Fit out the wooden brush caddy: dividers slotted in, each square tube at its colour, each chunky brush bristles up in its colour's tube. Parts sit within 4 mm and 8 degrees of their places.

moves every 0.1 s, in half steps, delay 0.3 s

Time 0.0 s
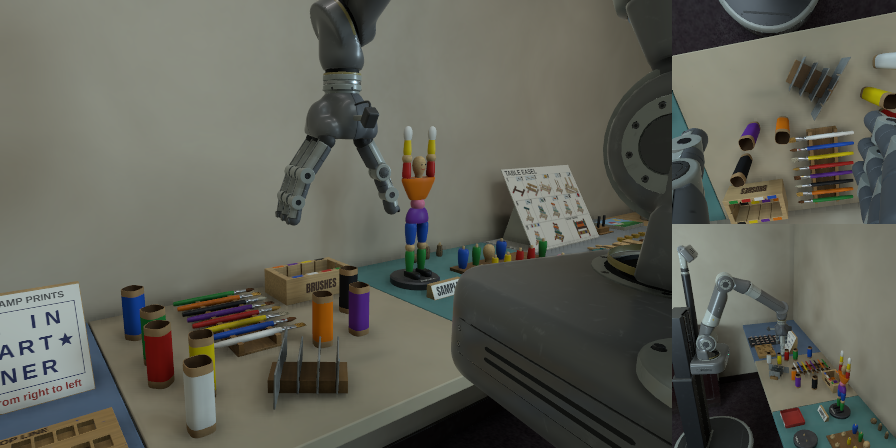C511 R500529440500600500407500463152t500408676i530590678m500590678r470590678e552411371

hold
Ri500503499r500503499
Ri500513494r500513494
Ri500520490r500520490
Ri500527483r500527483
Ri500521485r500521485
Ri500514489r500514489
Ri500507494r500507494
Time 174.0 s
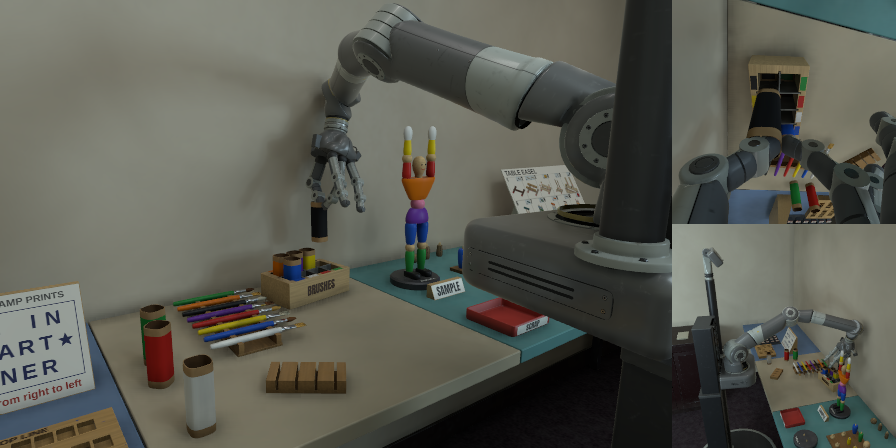C511 R492543539485595474569491429000t500486675i530595676m500505676r470601674e521464461

R501542502
R502542499
R502536499
R500530500
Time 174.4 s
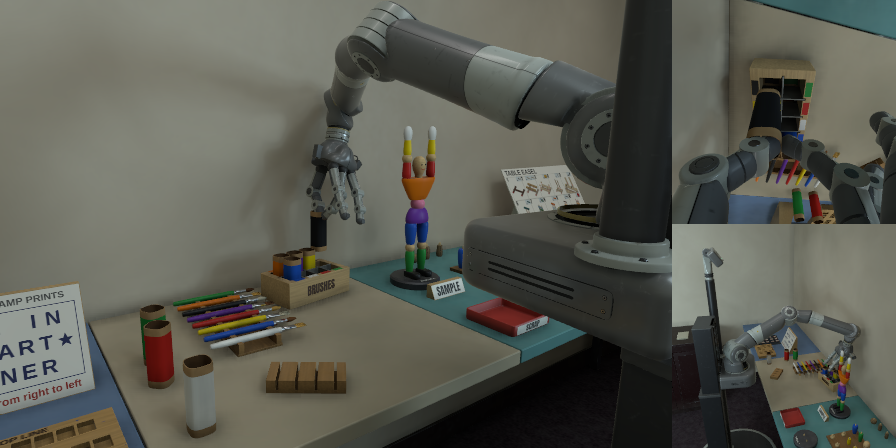C511 R492550538483596477570495428000t500486675i530595676m500505676r470601674e518464458

R500526500
R500520500
R500510500
hold
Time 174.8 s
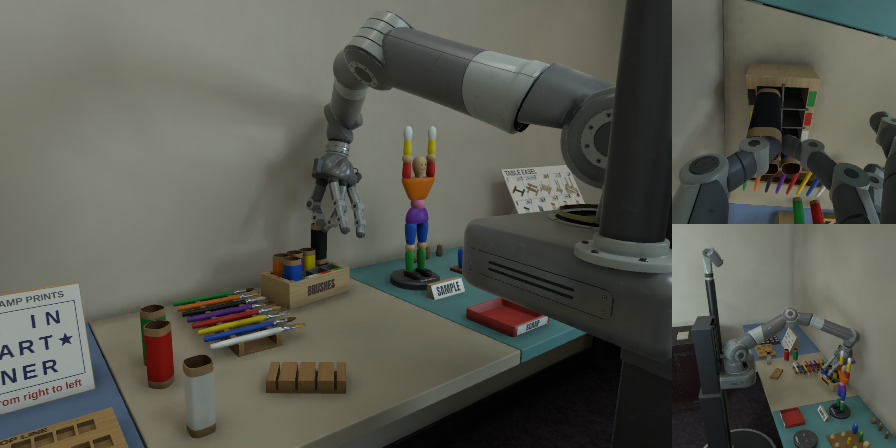C511 R492558538483596477570495428000t500486675i530595676m500505676r470601674e517467459

hold
R500522500e492518503
R500546500
R500556500
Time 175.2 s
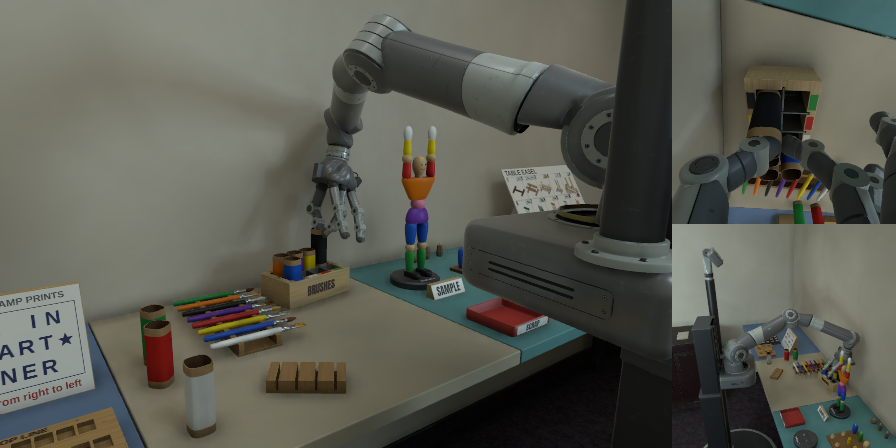C511 R492560538483596478570495428000t500486675i530595676m500505676r470601674e517468459

R500548500500500500500
R500530500
hold
hold
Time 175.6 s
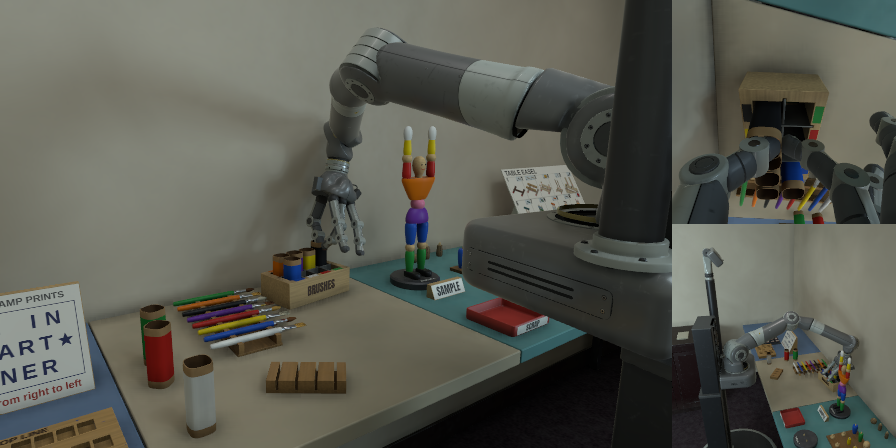C511 R492568538483596477570495428000t500486675i530595676m500505676r470601674e515473460

hold
Rt500508497m500488495r500505497
Rt500503499m500496498r500502499
Rt500499500m500501500r500500501
Rt500498500m500502500
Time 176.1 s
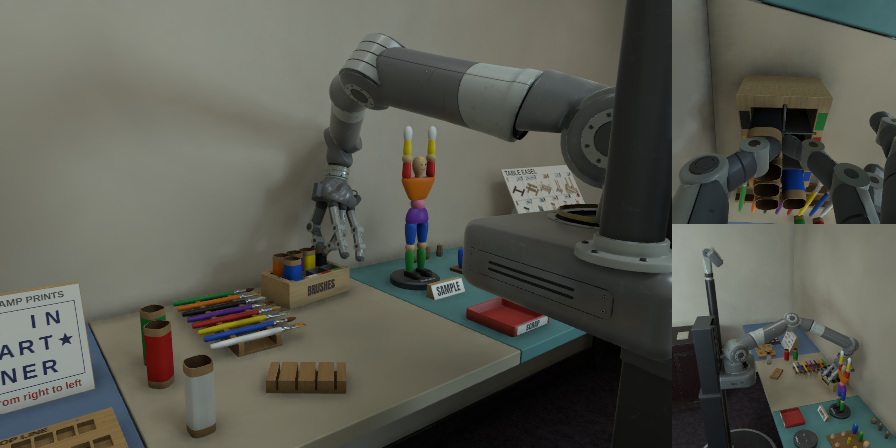C511 R492572538483596477570495428000t500486675i530595676m500505676r470601674e515475461

Rt500497500m500503500
Rt500497500r500498502
Rt500497500i500505497m500505500r500502499
Rt500497500r500504498
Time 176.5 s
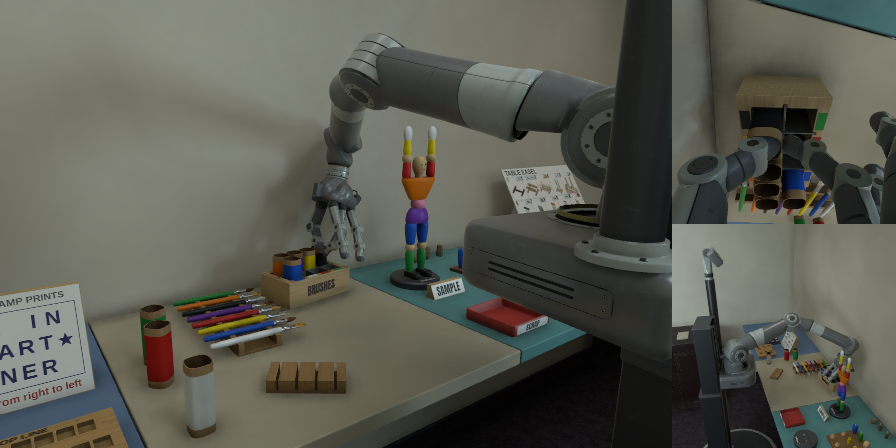C511 R492571538483596477570495428000t500484675i530595676m500508677r470601675e515475460

R500498500t500497500r500505497
R500480500
R500464496i500501500
R494458473502494499500t500501500i500510495m500502501r500509494
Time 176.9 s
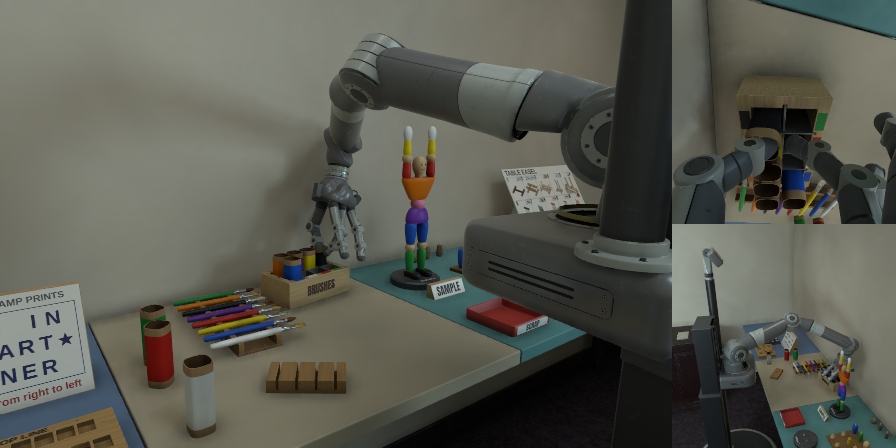C511 R492572538483596477570495428008t500481675i530599674m500512676r470602674e515475460

R485462443501486497500i500514491r500512491
R474470407502478496500i500516489m500503501r500508494
R469480385504472495500t500501501i500514490r500511491
R466484372504468495500i500511492r500511491e465450390
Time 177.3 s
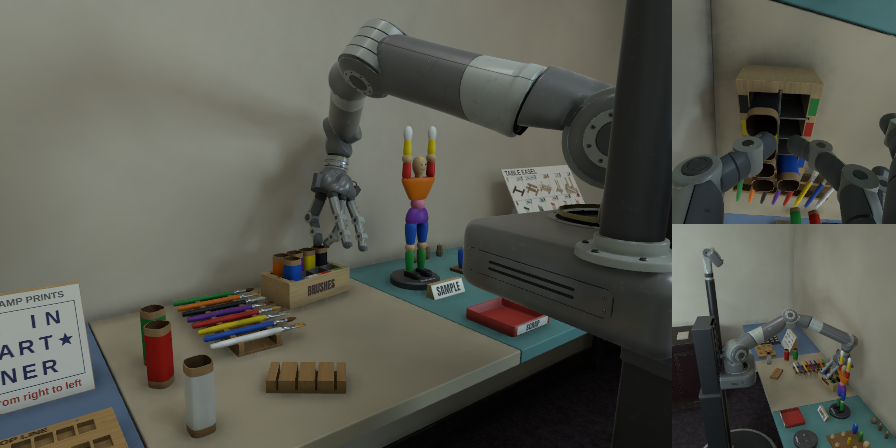C511 R491564534484596478572496430010t500480675i530605671m500514677r470609669e515470457

R465488371505464492500
R466492370505460492500i500503497r500508493
R465494368506458494500r500505496
R466494370507458496500i500501499r500504496
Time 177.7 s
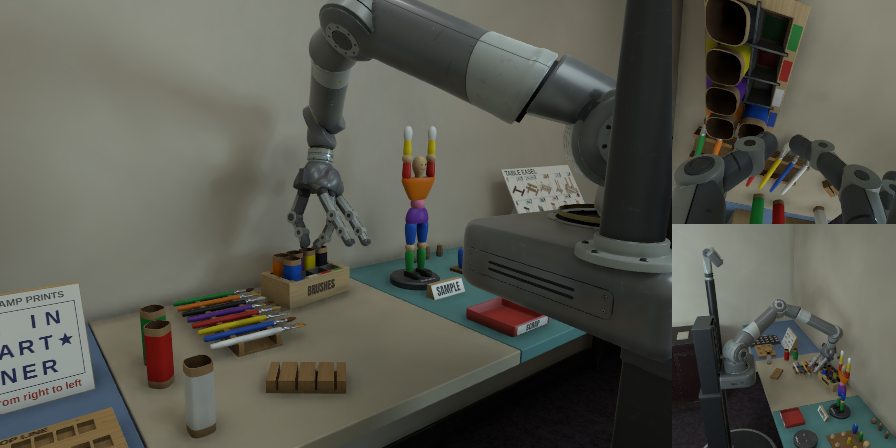C511 R484560509491597478585496447011t500481676i530622659m500516678r470619662e507458436

R466496370507458496500i500501499r500502498
R466496370507456496500
R467498371507456496500
R467498371508456497500
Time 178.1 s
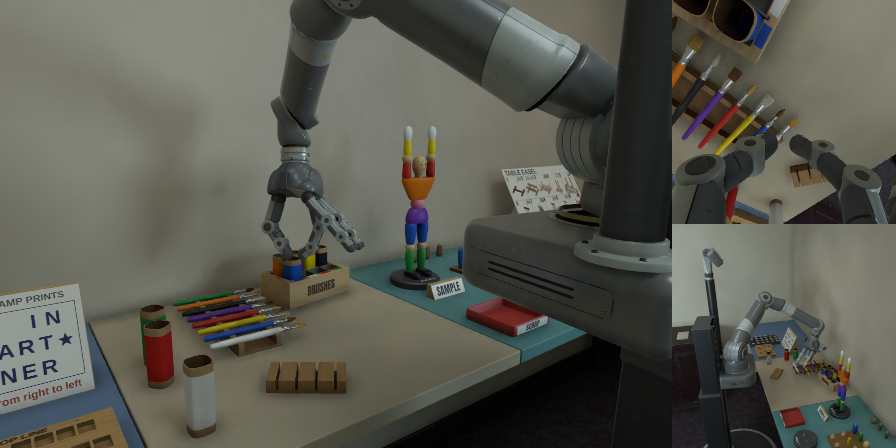C511 R478559483500598482596495472011t500481676i530624657m500516678r470624658e506448411

R466500370508458497500e529484401
R466500370509460499500e529490405
R467502371507460500500
R469502373506462501500
